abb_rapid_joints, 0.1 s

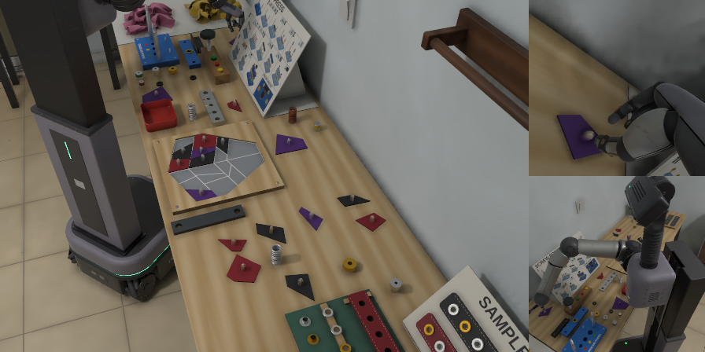R joints 108 6 18 77 96 51 -49, 573 -189 48, 0 0 -100, 42 -91 0, 9, tips 12 24 105, 13 55 105, 5 37 62, -8 34 55. Torso joints 826. Base. Camera -954 -1239 1002, 62 38 -68, 51 -86 -1
MoveAbsJ [107.6,6.3,17.8,77.4,96.1,50.9,-49.0], vmax, fine, tool0;
g_MoveTo 9.4;
Set_thumb [12.4,23.9,104.6];
Set_index [12.8,54.8,105.0];
Set_middle [4.8,37.0,62.2];
Set_ring [-8.4,33.9,55.3];
Set_torso [825.6];
Set_base [0.0,0.0,0.0];

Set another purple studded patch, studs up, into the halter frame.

MoveAbsJ [106.5,6.1,17.6,76.8,95.6,50.4,-48.3], vmax, fine, tool0;
g_MoveTo 9.9;
Set_thumb [12.4,24.0,104.6];
Set_index [12.7,54.9,105.0];
Set_middle [5.2,37.0,61.7];
Set_ring [-8.4,33.7,54.7];
Set_base [-0.2,-0.1,0.0];
